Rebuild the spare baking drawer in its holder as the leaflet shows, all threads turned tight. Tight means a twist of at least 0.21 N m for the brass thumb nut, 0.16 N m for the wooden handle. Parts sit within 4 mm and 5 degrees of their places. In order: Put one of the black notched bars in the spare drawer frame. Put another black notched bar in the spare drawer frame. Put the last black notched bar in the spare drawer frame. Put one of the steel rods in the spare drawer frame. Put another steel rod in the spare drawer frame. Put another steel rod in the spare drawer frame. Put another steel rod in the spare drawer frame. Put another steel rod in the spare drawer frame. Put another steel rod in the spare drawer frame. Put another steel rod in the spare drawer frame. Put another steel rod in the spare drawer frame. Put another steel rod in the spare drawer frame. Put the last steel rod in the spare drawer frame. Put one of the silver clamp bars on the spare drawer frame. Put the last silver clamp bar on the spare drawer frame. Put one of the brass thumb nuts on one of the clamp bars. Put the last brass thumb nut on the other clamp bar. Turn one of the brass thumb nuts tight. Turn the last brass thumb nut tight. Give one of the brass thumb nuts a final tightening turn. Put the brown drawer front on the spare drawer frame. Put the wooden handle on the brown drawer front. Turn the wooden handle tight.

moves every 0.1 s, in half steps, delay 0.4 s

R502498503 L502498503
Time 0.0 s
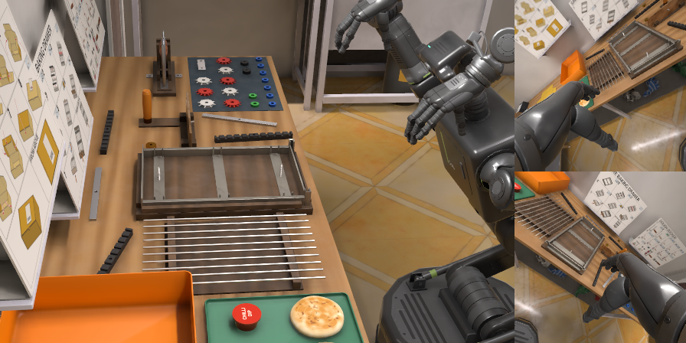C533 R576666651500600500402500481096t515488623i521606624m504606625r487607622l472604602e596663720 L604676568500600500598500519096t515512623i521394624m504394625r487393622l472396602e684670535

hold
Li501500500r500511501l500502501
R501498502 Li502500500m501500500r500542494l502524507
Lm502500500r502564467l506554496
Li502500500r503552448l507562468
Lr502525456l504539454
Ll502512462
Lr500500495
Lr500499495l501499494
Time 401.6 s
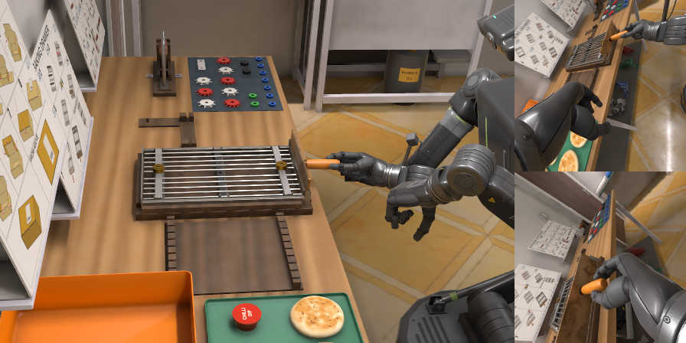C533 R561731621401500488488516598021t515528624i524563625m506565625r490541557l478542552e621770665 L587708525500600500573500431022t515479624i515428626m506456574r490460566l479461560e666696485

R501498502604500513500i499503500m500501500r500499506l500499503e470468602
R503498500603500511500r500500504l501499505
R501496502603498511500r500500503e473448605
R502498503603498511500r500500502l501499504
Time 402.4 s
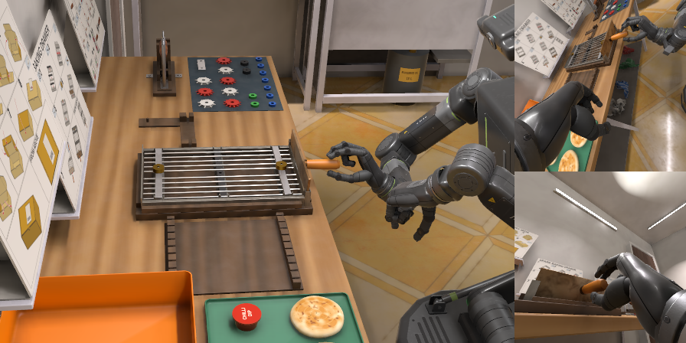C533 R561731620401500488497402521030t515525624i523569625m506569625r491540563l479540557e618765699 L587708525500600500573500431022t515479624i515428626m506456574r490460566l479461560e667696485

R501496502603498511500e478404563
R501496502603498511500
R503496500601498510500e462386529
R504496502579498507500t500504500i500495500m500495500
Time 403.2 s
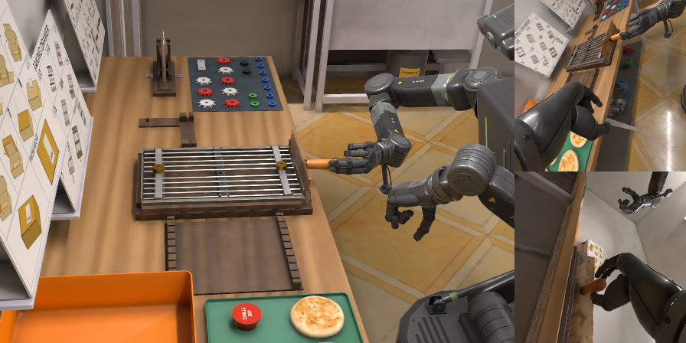C533 R561732620401500488511471405030t515524624i523569625m506569625r491540566l479539559e608730728 L587708525500600500573500431022t515479624i515428626m506456574r490460566l479461560e667696485

Rt500501500i500499500m500499500
Rt501507499i499497499m500498498r499501499l500500499
Rt501514497i499496498m500496497r500500497l500500497
R500498503476500498500t502515496i499493497m499494497
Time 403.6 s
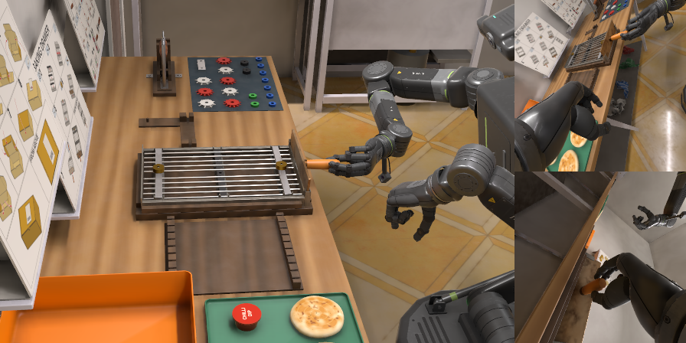C533 R561731621401500488512488402021t515527624i524564626m506563626r491540566l479539559e606724728 L587708525500600500573500431022t515479624i515428626m506456574r490460566l479461560e667696485

R501498502432500494500r500500497e530582489
R503500500400500489500t502514496i499492497m499493497r500500497l501501498
R503500500389500488500i499492498l501501498e536616455
R501500502387500489500r500500497l501501498
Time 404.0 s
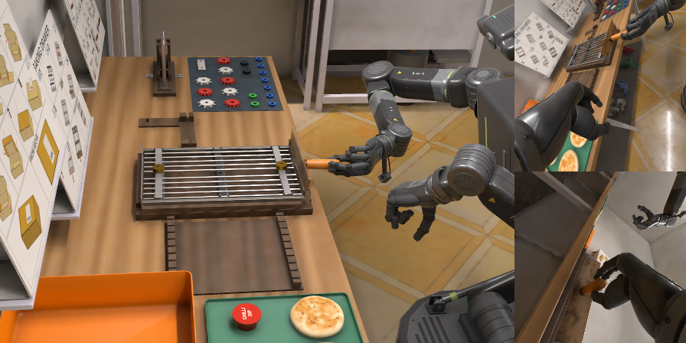C533 R561731621401500488512486402019t515528624i523563626m507561625r490540564l479539558e606724728 L587708525500600500573500431022t515479624i515428626m506456574r490460566l479461560e667696485

R503498500386500490500m500494498r500500497l500500498e523596422
R503498500387502489500
R502498499387502489500r500501497l500500498e517580395
R503500500387502489500
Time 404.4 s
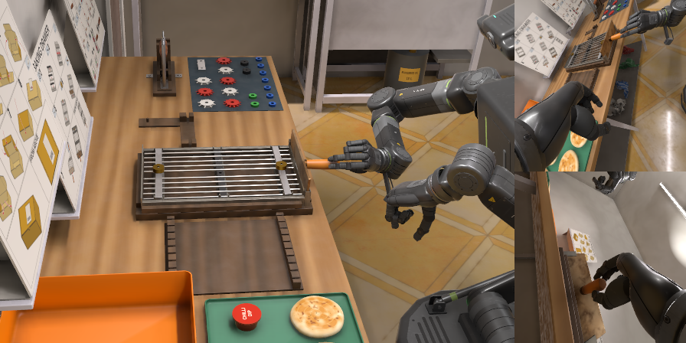C533 R561731621401501488508426433018t514529624i524562625m505561625r490540561l479540555e613743724 L587708525500600500573500431022t515479624i515428626m506456574r490460566l479461560e667696485

R503498500387500489500e523560386
R501498502410502492500t502507499i499496499m500497499
R501498502448502495500t501500500i500501500m500499500r500499501l500500501
R502498503499500498500t502499500m500501500
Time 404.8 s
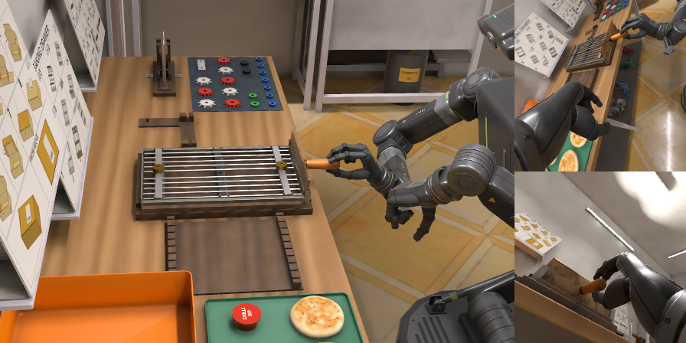C533 R561731620401500487499400507017t513529624i524562625m506561625r491540558l479540553e618762707 L587708525500600500573500431022t515479624i515428626m506456574r490460566l479461560e667696485

R501498502541500504500t502498500i500502500m500502500e486482541
R501498502569500507500t501498500i500502500m500502500
R501498502577500508500t501497500i500503500m500503500
R502498503577500508500t500496500i500504500m500504500e482454578
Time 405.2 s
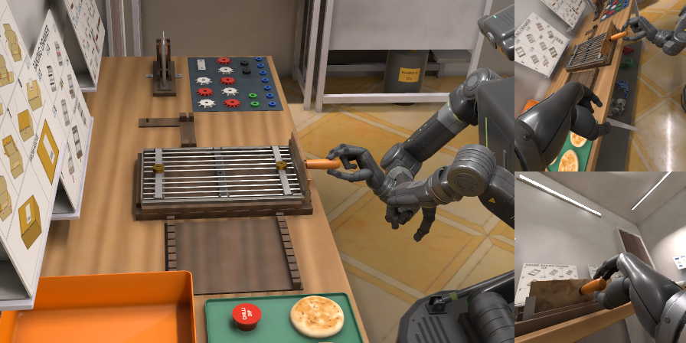C533 R561731620401500488494416554019t511528624i524563626m506561625r491540558l479540552e622771689 L587708525500600500573500431022t515479624i515428626m506456574r490460566l479461560e667696485

R504498502579500510500t501499500i500504500m500505500r500500501l500500501
R501498502562500508500t501500500r500500503l500500502
R501498502531498504500i499502500r500500504
Rt501500500m501501500
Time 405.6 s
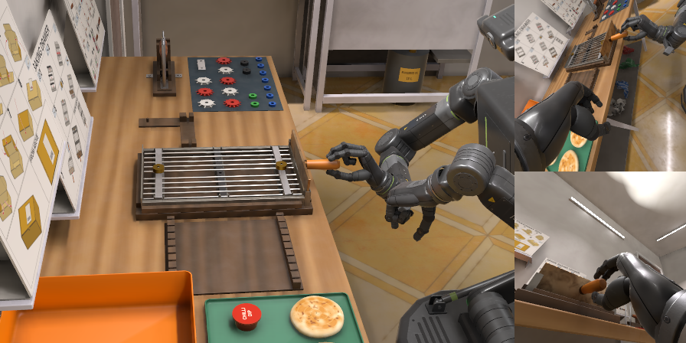C533 R561731620401500488498400509025t513525624i525566626m506564625r491540558l479540553e619765701 L587708525500600500573500431022t515479624i515428626m506456574r490460566l479461560e666696485

Rl500500502
Rr500500502
hold
Rr499500502l500500502
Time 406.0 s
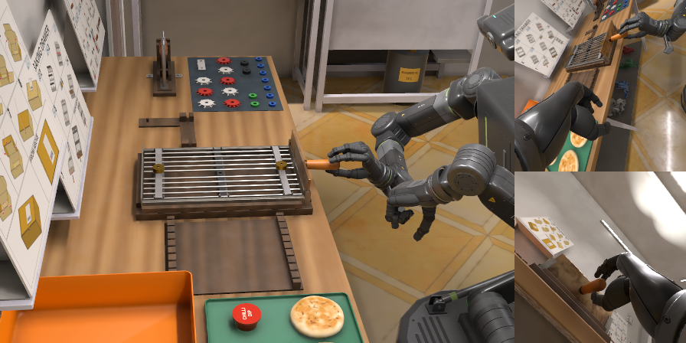C533 R561731620401500488503403474030t514524624i524569626m506569625r491540561l478540555e617758712 L587708525500600500573500431022t515479624i515428626m506456574r490460566l479461560e667696485

Rr499501503l501499503
Rr500500502l500500502
Rt501504501i500494500m500495500l500499502
R502498503498502501500
R502498503496502501500t501504500i500494500m500495500
R501498502494500499500t500506500i500494500m500495500
